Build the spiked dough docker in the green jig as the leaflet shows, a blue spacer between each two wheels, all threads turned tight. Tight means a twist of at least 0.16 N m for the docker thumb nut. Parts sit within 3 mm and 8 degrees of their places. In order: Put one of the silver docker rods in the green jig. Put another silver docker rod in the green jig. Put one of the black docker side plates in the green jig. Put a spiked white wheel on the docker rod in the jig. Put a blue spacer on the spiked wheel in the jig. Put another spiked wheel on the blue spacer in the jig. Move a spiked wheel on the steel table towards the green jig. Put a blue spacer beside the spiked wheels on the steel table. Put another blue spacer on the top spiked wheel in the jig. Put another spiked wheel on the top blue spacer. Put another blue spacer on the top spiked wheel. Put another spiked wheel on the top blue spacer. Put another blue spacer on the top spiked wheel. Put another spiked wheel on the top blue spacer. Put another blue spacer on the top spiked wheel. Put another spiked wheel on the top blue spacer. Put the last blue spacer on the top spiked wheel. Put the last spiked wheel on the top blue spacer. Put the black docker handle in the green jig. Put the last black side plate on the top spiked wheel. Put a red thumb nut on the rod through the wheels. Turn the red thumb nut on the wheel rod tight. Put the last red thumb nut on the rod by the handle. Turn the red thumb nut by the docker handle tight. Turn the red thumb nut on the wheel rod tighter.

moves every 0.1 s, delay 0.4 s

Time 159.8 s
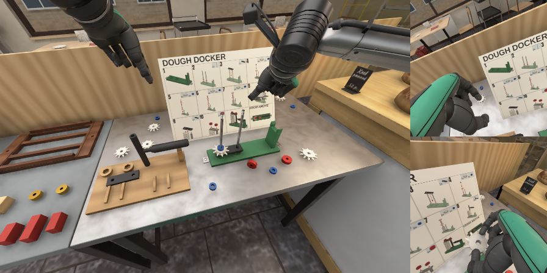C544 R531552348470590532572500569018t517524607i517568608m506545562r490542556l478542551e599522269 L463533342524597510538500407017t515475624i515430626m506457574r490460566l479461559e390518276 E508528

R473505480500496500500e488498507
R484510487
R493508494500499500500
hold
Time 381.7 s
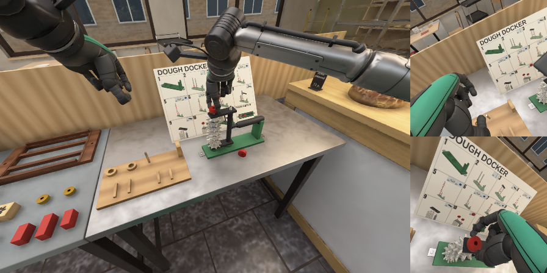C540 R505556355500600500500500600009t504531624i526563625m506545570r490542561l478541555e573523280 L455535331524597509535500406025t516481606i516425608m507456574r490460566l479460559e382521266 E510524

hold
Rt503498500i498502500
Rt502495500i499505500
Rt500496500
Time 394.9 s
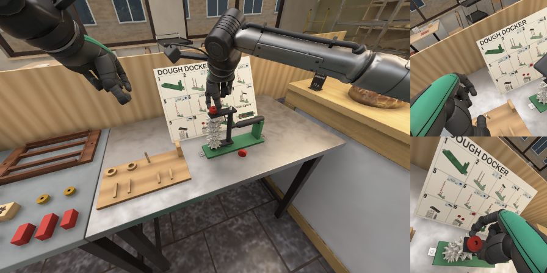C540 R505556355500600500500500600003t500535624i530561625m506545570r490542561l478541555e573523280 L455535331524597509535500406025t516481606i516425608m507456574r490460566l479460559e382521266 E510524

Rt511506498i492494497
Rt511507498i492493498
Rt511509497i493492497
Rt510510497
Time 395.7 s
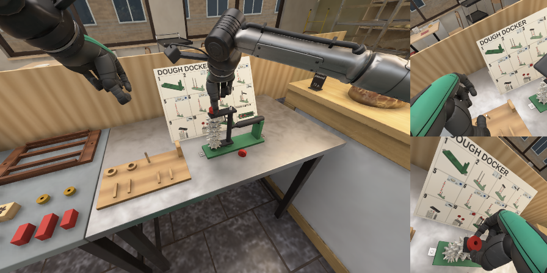C540 R505557355500600500500500600014t514527624i516566625m506545570r490542561l478541555e573523280 L455535331524597509535500406025t516481606i516425608m507456574r490460566l479460559e382521266 E510524

Rt491498500i507501500
R500500500t484503500i514496500
Rt483508500i516493500
Rt489509500i510492499
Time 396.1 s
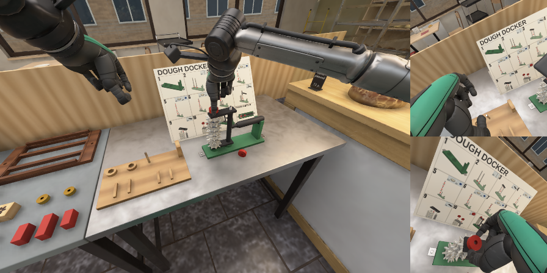C540 R505556355500600500500500600020t517523624i515571625m506545570r490542561l478541555e573523280 L455535331524597509535500406025t516481606i516425608m507456574r490460566l479460559e382521266 E510524

Rt498510500i502492499
Rt506510499i496490498
Rt508510499i494490498
Rt508505500i495493498
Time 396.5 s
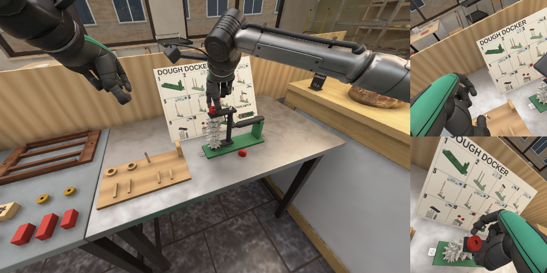C540 R505556355500600500500500600011t498529624i532564625m506545570r490542561l478541555e573523280 L455535331524597509535500406025t516481606i516425608m507456574r490460566l479460559e382521266 E510524

Rt508504500i494494498
Rt510504499
Rt510505498i493494497
Rt512506498i493494497
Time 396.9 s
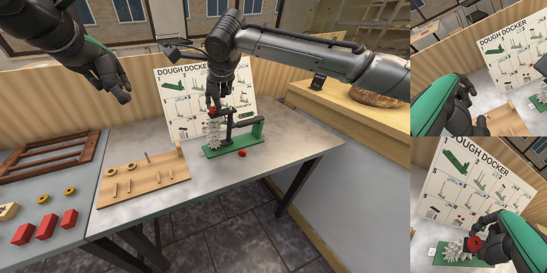C540 R505556355500600500500500600003t500534624i530560625m506545570r490542561l478541555e573523280 L455535331524597509535500406025t516481606i516425608m507456574r490460566l479460559e382521266 E510524

Rt512507498i492494497
Rt512508498i493493498
Rt510510497i494492497
Rt508510497i497491498
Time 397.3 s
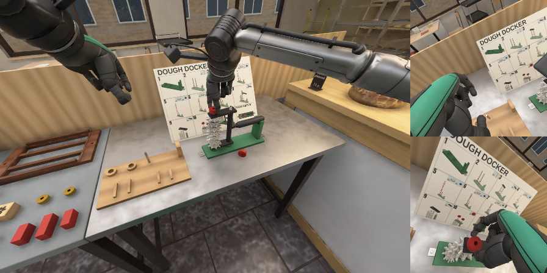C540 R505557355500600500500500600010t506529624i524564625m506545570r490542561l478541555e573523280 L455535331524597509535500406025t516481606i516425608m507456574r490460566l479460559e382521266 E510524

Rt503499499i498502500
Rt501496499i499504500
Rt500496500i499504500
Rt495497500i505503500
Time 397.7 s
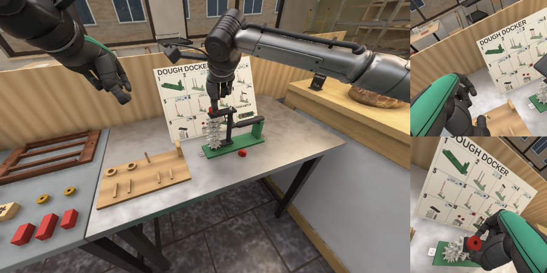C540 R505557355500600500500500600014t516527624i515566625m506545570r490542561l478541555e573523280 L455535331524597509535500406025t516481606i516425608m507456574r490460566l479460559e382521266 E510524

Rt487501500i512499500
Rt483506500i516494500
Rt485508500i513492500
Rt494509500i505492499
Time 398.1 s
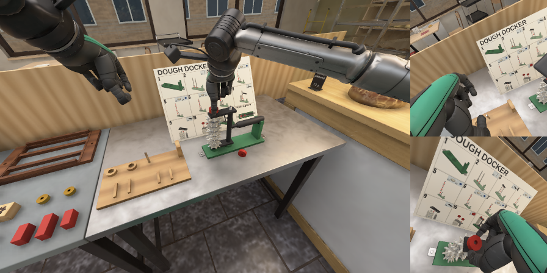C540 R505556355500600500500500600020t515523624i516571625m506545570r490542561l478541555e573523280 L455535331524597509535500406025t516481606i516425608m507456574r490460566l479460559e382521266 E510524

Rt503510500i498491499
Rt508511499i494490497
Rt509506500i495492498
Ri495493498
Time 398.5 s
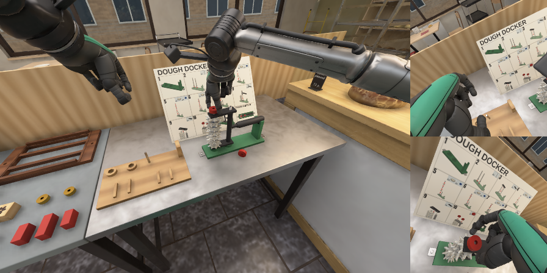C540 R505556355500600500500500600009t497530624i532563625m506545570r490542561l478541555e573523280 L455535331524597509535500406025t516481606i516425608m507456574r490460566l479460559e382521266 E510524

Rt509504499i494494498
Rt510504499i493494498
Rt511505498i493494497
Rt512506498i493494497
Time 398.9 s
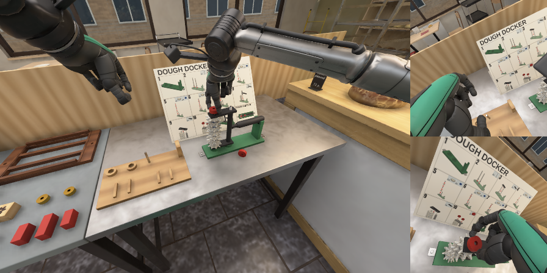C540 R505556355500600500500500600004t501534624i530561625m506545570r490542561l478541555e573523280 L455535331524597509535500406025t516481606i516425608m507456574r490460566l479460559e382521266 E510524

Rt512508497i493493497
Rt511509497i494492497
Rt509510497i496491498
Rt504500500i497501500
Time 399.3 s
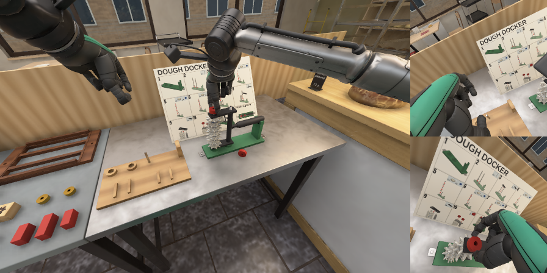C540 R505557355500600500500500600011t507528624i523564625m506545570r490542561l478541555e573523280 L455535331524597509535500406025t516481606i516425608m507456574r490460566l479460559e382521266 E510524

Rt502497500i498504500
Rt501496500i499505500
Rt498497500i502503500
Rt490500500i509500500
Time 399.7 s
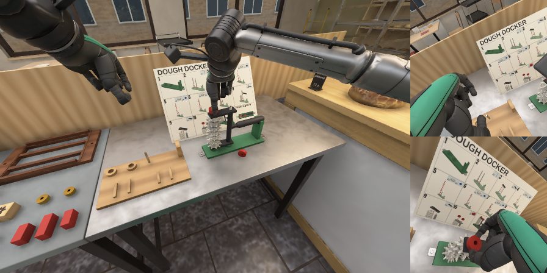C540 R505557355500600500500500600014t516527624i515567625m506545570r490542561l478541555e573523280 L455535331524597509535500406025t516481606i516425608m507456574r490460566l479460559e382521266 E510524

Rt484504500i515496500
Rt483508500i515492500
Rt491509499i509492499
Rt500510500i501491499
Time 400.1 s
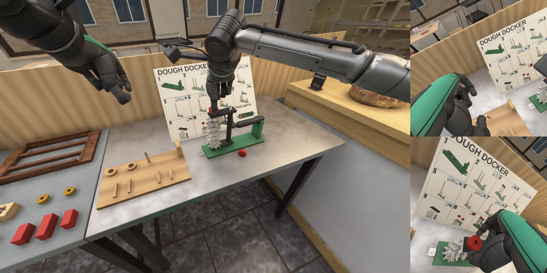C540 R505556355500600500500500600020t513523624i518571625m506545570r490542561l478541555e573523280 L455535331524597509535500406025t516481606i516425608m507456574r490460566l479460559e382521266 E510524

Rt507510499i495490498
Rt508509499i494490498
Rt508505500i494493498
Rt509504500i495494498
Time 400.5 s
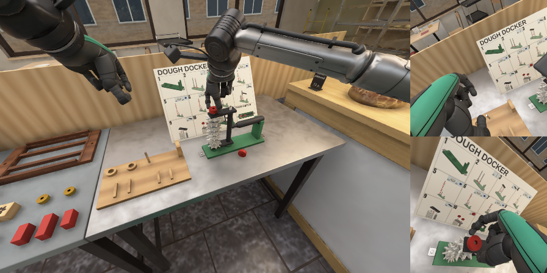C540 R505556355500600500500500600006t498533624i532561625m506545570r490542561l478541555e573523280 L455535331524597509535500406025t516481606i516425608m507456574r490460566l479460559e382521266 E510524

Rt510504499i494494497
Rt511505498i493495497
Rt511506498i492494497
Rt512507498i492494498
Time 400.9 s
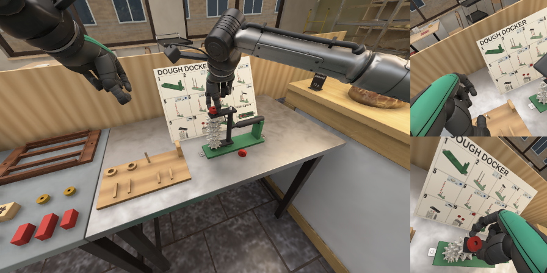C540 R505556355500600500500500600005t501533624i529561625m506545570r490542561l478541555e573523280 L455535331524597509535500406025t516481606i516425608m507456574r490460566l479460559e382521266 E510524

Rt511508497i493492497
Rt510510497
Rt508511497i498491498
Rt503499500i498502500
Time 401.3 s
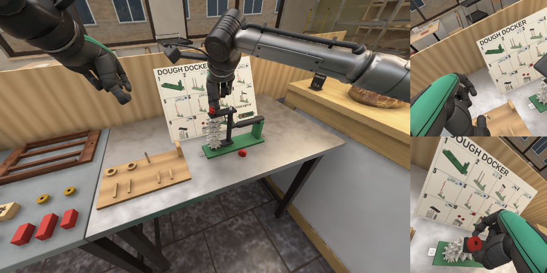C540 R505557355500600500500500600012t508528624i521565625m506545570r490542561l478541555e573523280 L455535331524597509535500406025t516481606i516425608m507456574r490460566l479460559e382521266 E510524

Rt502496500i499505500
Rt500496500
Rt493498500i506502500
R500500500t486502500i513498500
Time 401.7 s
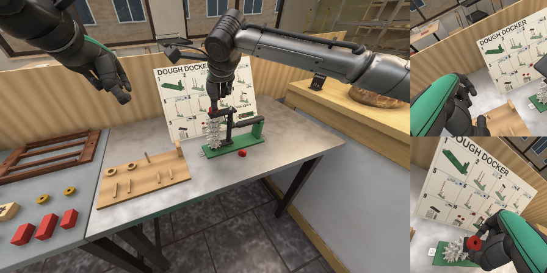C540 R505557355500600500500500600014t516527624i515567625m506545570r490542561l478541555e573523280 L455535331524597509535500406025t516481606i516425608m507456574r490460566l479460559e382521266 E510524

Rt482507500i516494500
Rt488509500i512492500
Rt496509499i504491499
Rt505510499i497490498
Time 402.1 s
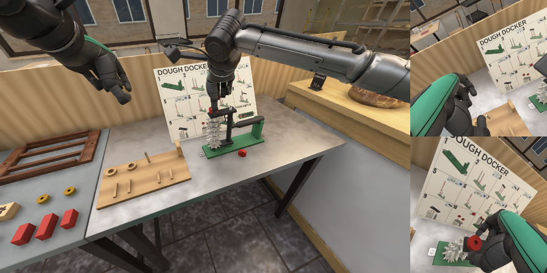C540 R505556355500600500500500600019t510524624i521570625m506545570r490542561l478541555e573523280 L455535331524597509535500406025t516481606i516425608m507456574r490460566l479460559e382521266 E510524

Rt508510499i494490498
Rt508505500i494493498
Rt508504500
Rt509504499i494494497
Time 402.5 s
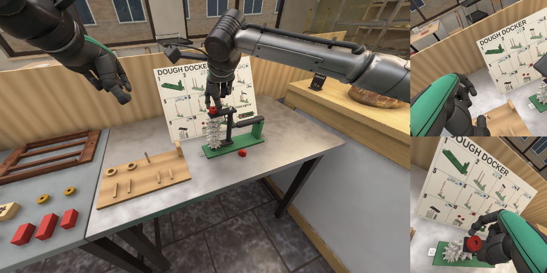C540 R505557355500600500500500600004t499534624i532560625m506545570r490542561l478541555e573523280 L455535331524597509535500406025t516481606i516425608m507456574r490460566l479460559e382521266 E510524

Rt510505498i493495497
Rt511505498i492495497
Rt512506498i493494498
Rt512508498i494493498
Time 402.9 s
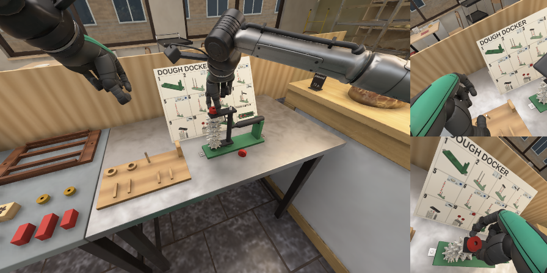C540 R505557355500600500500500600006t502532624i529561625m506545570r490542561l478541555e573523280 L455535331524597509535500406025t516481606i516425608m507456574r490460566l479460559e382521266 E510524

Rt511509498i495492498
hold
Rt504499500i497501500
Rt502496499i498504500
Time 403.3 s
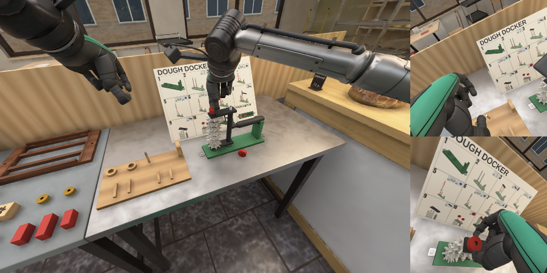C540 R505557355500600500500500600013t511528624i520566625m506545570r490542561l478541555e573523280 L455535331524597509535500406025t516481606i516425608m507456574r490460566l479460559e382521266 E510524

Rt501496499i498505500
Rt496497500i503503500
Rt488500500i510500500
Rt483505500i516495500
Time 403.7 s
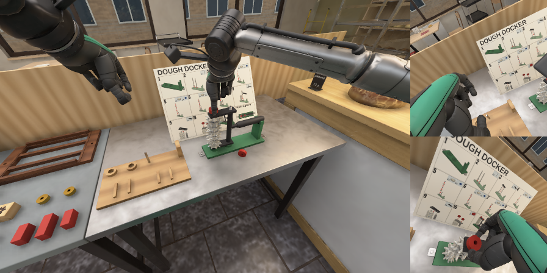C540 R505557355500600500500500600016t517525624i515568625m506545570r490542561l478541555e573523280 L455535331524597509535500406025t516481606i516425608m507456574r490460566l479460559e382521266 E510524

Rt485508500i515492500
Rt492509500i507491499
Rt502510499i499491498
Rt507511499i494490498
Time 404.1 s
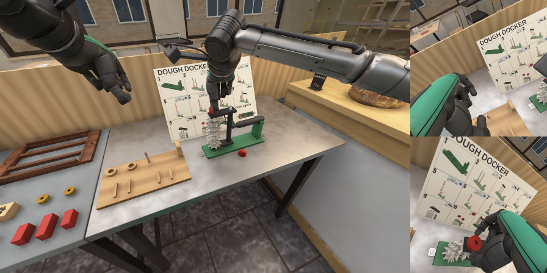C540 R505557355500600500500500600018t505524624i525570626m506545570r490542561l478541555e573523280 L455535331524597509535500406025t516481606i516425608m507456574r490460566l479460559e382521266 E510524

Rt509507500i494492498
Rt508505500i495493498
Rt509505500i495494498
Rt510505499i494494498
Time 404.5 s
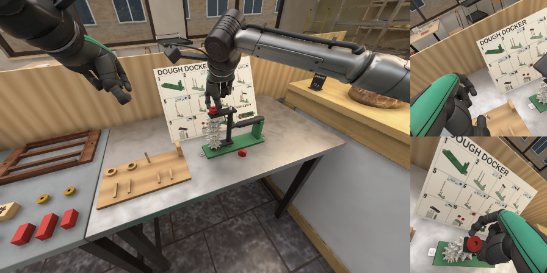C540 R505557355500600500500500600003t500535624i531560625m506545570r490542561l478541555e573523280 L455535331524597509535500406025t516481606i516425608m507456574r490460566l479460559e382521266 E510524

Rt511505498i493494497
Rt512506498i492494497
Rt512507497i492493497
Rt511509497i493492497
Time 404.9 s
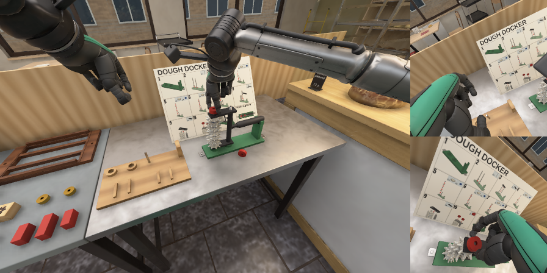C540 R505556355500600500500500600007t503532624i528562625m506545570r490542561l478541555e573523280 L455535331524597509535500406025t516481606i516425608m507456574r490460566l479460559e382521266 E510524

Rt510510497
Rt505500500i497501500
Rt503498499i499503500
Rt501496499i499505500
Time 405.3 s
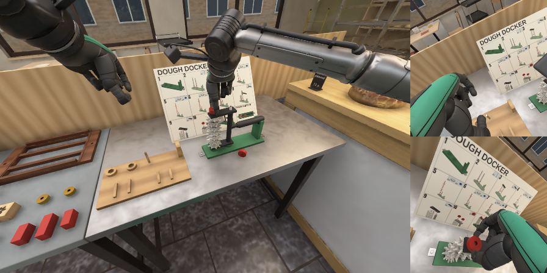C540 R505557355500600500500500600014t512527624i517566625m506545570r490542561l478541555e573523280 L455535331524597509535500406025t516481606i516425608m507456574r490460566l479460559e382521266 E510524

Rt498497500i501504500
Rt491499500i507501500
Rt485503500i514497500
Rt483508500i516493500
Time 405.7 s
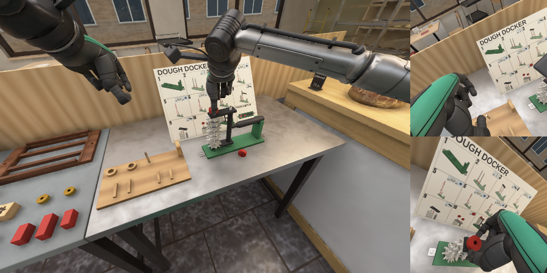C540 R505557355500600500500500600017t517525623i515569625m506545570r490542561l478541555e573523280 L455535331524597509535500406025t516481606i516425608m507456574r490460566l479460559e382521266 E510524

Rt489509500i510492500
Rt498509500i502491499
Rt506510499i496490498
Rt508510499i494490497
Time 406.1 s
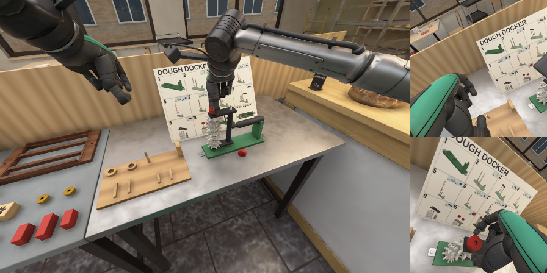C540 R505557355500600500500500600016t502526624i529568625m506545570r490542561l478541555e573523280 L455535331524597509535500406025t516481606i516425608m507456574r490460566l479460559e382521266 E510524

R500500499t508505500i495493498
Rt508504500i494494498
Rt510504500i494494498
R500500500t510505499i493494498
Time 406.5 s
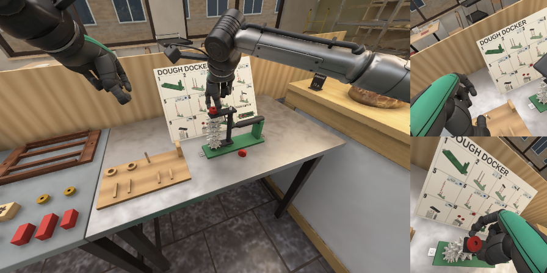C540 R505557355500600500500500600003t500535624i531560625m506545570r490542561l478541555e573523280 L455535331524597509535500406025t516481606i516425608m507456574r490460566l479460559e382521266 E510524

Rt512505498i493494497
Rt512507497i492494497
Rt512508497i493493497
Rt510510497
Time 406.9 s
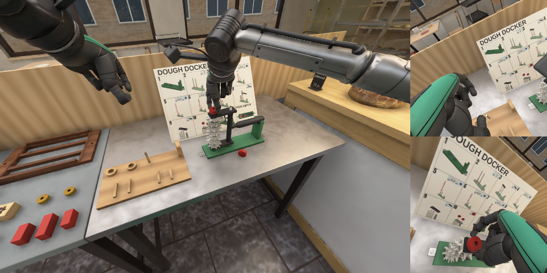C540 R505557355500600500500500600008t503531624i526563625m506545570r490542561l478541555e573523280 L455535331524597509535500406025t516481606i516425608m507456574r490460566l479460559e382521266 E510524

Rt508510497i498491498
Rt504499500i498502500
Rt502496500i498504500
Rt501496500i499504500
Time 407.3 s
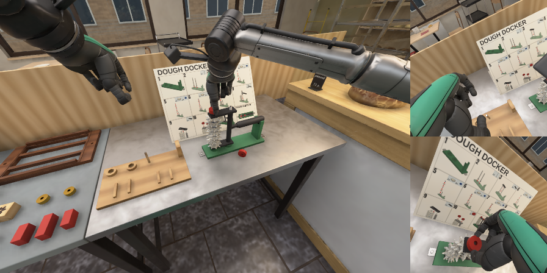C540 R505557355500600500500500600014t513527624i517566625m506545570r490542561l478541555e573523280 L455535331524597509535500406025t516481606i516425608m507456574r490460566l479460559e382521266 E510524

Rt494497500i504503500
Rt487501500i512499500
Rt482506500i516494500
Rt486508500i514492500
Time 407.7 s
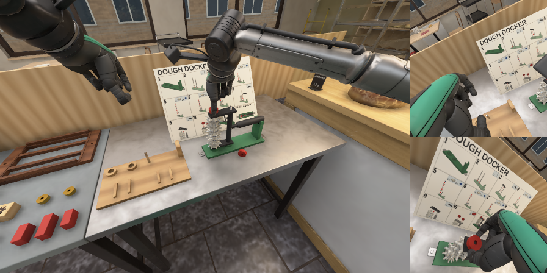C540 R505557355500600500500500600019t517524624i515570625m506545570r490542561l478541555e573523280 L455535331524597509535500406025t516481606i516425608m507456574r490460566l479460559e382521266 E510524

Rt494509499i505492499
Rt503510499i497491498
Rt508511499i494489498
Rt509506500i495492498
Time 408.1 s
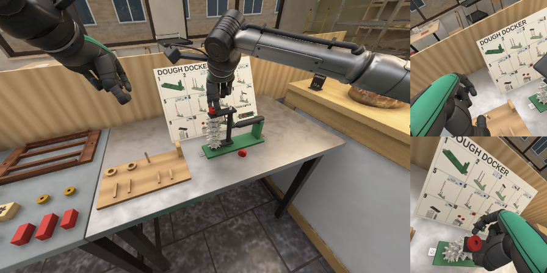C540 R505557355500600500500500600013t499528624i531566625m506545570r490542561l478541555e573523280 L455535331524597509535500406025t516481606i516425608m507456574r490460566l479460559e382521266 E510524

hold
Rt508505500i495494498
hold
Rt508505499i495494498
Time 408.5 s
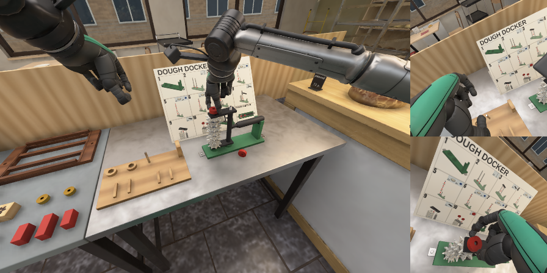C540 R505557355500600500500500600003t500534624i530560625m506545570r490542561l478541555e573523280 L455535331524597509535500406025t516481606i516425608m507456574r490460566l479460559e382521266 E510524

Rt509506499i495494498
Rt509506499
Ri496493497
Rt508507498i496493497
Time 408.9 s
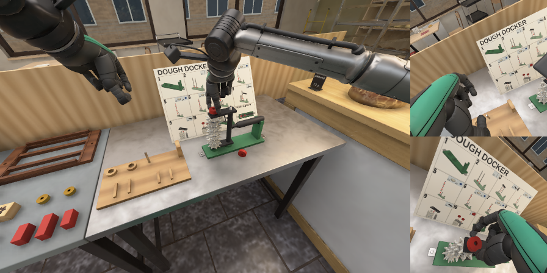C540 R505557355500600500500500600006t502532624i528561625m506545570r490542561l478541555e573523280 L455535331524597509535500406025t516481606i516425608m507456574r490460566l479460559e382521266 E510524

Rt501499499i499501499
Rt499497500i501503500
Rt497496500i502504500
Rt497498500i503502500
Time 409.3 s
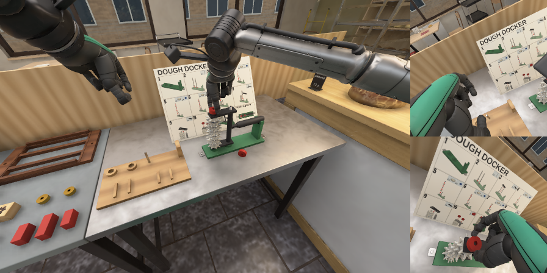C540 R505557355500600500500500600010t505530624i525564625m506545570r490542561l478541555e573523280 L455535331524597509535500406025t516481606i516425608m507456574r490460566l479460559e382521266 E510524

Rt495501500i504500500
Rt495504500i506497500
Rt494505500i505496500
Rt498505500i502495500
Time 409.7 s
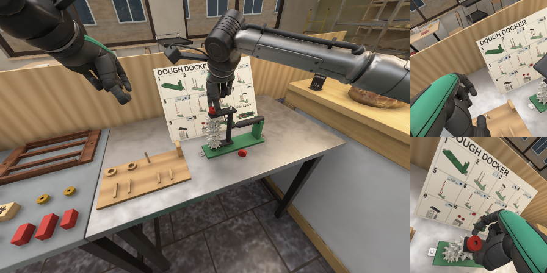C540 R505557355500600500500500600015t503526624i527568625m506545570r490542561l478541555e573523280 L455535331524597509535500406025t516481606i516425608m507456574r490460566l479460559e382521266 E510524

Rt503507500i498493499
Rt508509499i495490498
Rt509510499i494490498
Rt508505500i494493498
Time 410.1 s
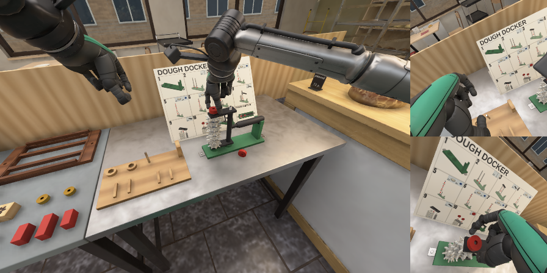C540 R505557355500600500500500600009t497531624i533563625m506545570r490542561l478541555e573523280 L455535331524597509535500406025t516481606i516425608m507456574r490460566l479460559e382521266 E510524

Ri495493498
hold
Ri496493498
Rt507506499
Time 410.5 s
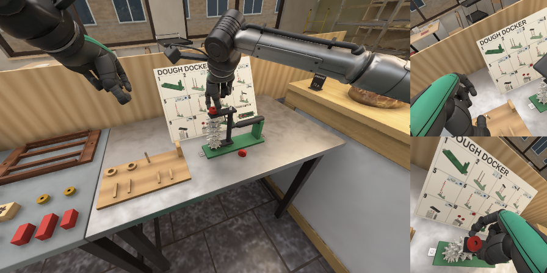C540 R505557355500600500500500600004t500534624i530560625m506545570r490542561l478541555e573523280 L455535331524597509535500406025t516481606i516425608m507456574r490460566l479460559e382521266 E510524

hold
hold
Rt507507499
hold
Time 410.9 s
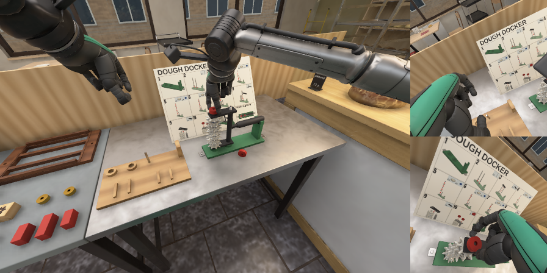C540 R505557355500600500500500600006t501532624i529561626m506545570r490542561l478541555e573523280 L455535331524597509535500406025t516481606i516425608m507456574r490460566l479460559e382521266 E510524

Rt503507499i498494497
Rt498502500i501499499
Rt496498500i504503500
Rt498497500i502504500
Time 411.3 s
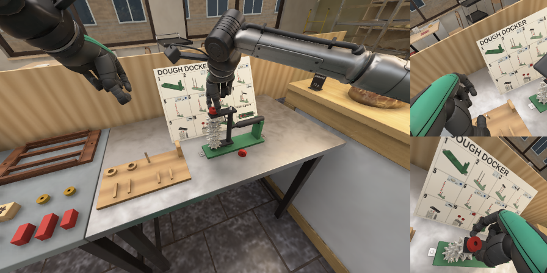C540 R505557355500600500500500600007t502532624i528561626m506545570r490542561l478541555e573523280 L455535331524597509535500406025t516481606i516425608m507456574r490460566l479460559e382521266 E510524

Rt504494500i496506500
Rt511493500i489507500
Rt514494500i486506500
Rt499501500i501499500
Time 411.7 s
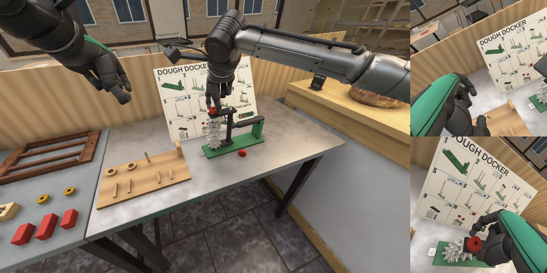C540 R505557355500600500500500600009t499530624i531564625m506545570r490542561l478541555e573523280 L455535331524597509535500406025t516481606i516425608m507456574r490460566l479460559e382521266 E510524

Rt501500500i499500500m500499502r500499501l500500501
Rt505498500i495501500m500499504r500500502l500500502
Rr500500502
Rt505494500i496505500r500500502l500500502
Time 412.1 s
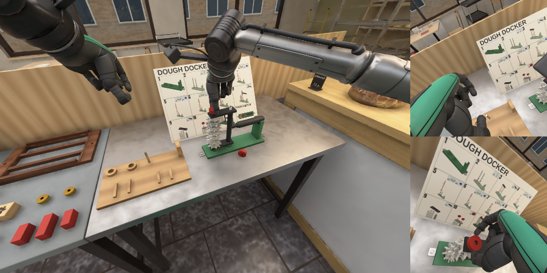C540 R505557355500600500500500600019t510524624i520570625m506545570r490542561l478541555e573523280 L455535331524597509535500406025t516481606i516425608m507456574r490460566l479460559e382521266 E510524

Rt501493500i498506500
Ri499505500r500499501
Rt500497500r500499501l501499501
Rr500499502
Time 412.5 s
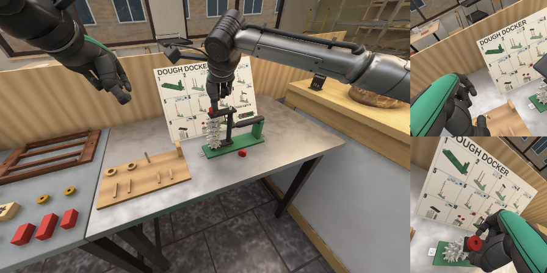C540 R505557355500600500500500600022t515522624i516572625m506544574r490542564l478541557e573523280 L455535331524597509535500406025t516481606i516425608m507456574r490460566l479460559e382521266 E510524

hold
Rl500499501
hold
R500495500
R500484500
R503479497501498498500
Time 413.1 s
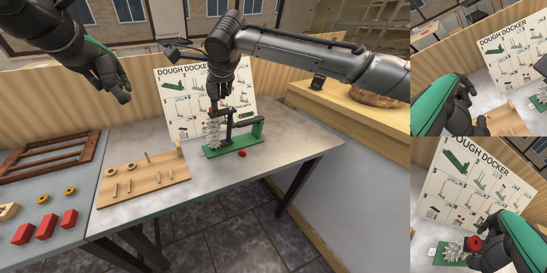C540 R505557355500600500500500600029t515516624i515577625m506544574r490540566l479539560e573523280 L455535331524597509535500406025t516481606i516425608m507456574r490460566l479460559e382521266 E510524

R508485491503494495500
R514492486505490492500
R518498482507487490500
R519501481507486489500
R518503481507486489500e527498487
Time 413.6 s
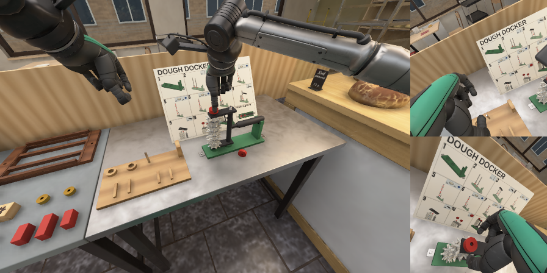C540 R506551354502600501498499600029t515516624i515577625m506544574r490540566l478539560e574520279 L455535331524597509535500406025t516481606i516425608m507456574r490460566l479460559e382521266 E510524

R517507483507486489500e524498487
R515511485507486489500
R512515487507486489500
R508517490506487489500
